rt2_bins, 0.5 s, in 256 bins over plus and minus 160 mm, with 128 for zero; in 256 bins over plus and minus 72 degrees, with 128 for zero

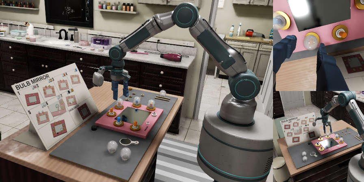R 570 302 106, 1 0 -100, 11 99 0, 54. Base. Camera -321 1061 609, 65 -67 -37, -70 -71 6

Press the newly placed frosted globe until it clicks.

0 126 105 116 128 128 128 102 128 128 128
